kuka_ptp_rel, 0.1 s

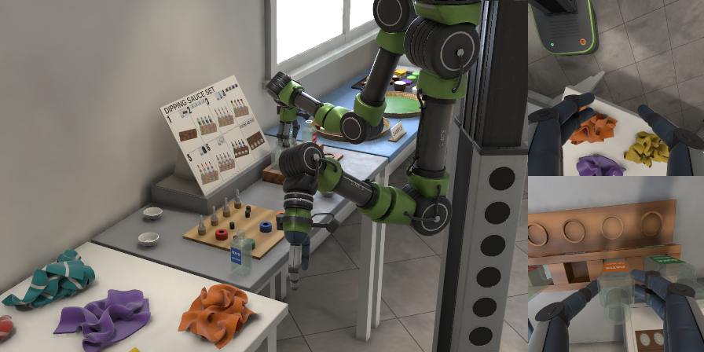R joints 45 12 93 -38 -91 -112, 369 -608 104, 0 0 -100, 49 87 0, 38, tips 0 -27 145, 12 28 146, -12 28 146. L joints 20 -4 129 -35 -100 -134, 388 398 198, 0 0 -100, 17 99 0, 59, tips 0 38 145, 12 -38 146, -12 -38 146. Torso joints 693. Base. Camera 448 1646 968, 0 -92 -40, -100 0 -1

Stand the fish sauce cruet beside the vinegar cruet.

R: PTP_REL {A1 0.01, A2 -0.03, A3 -0.10, A4 0.00, A5 0.12, A6 0.08}
R: GRIP(23.8)
L: GRIP(59.3)
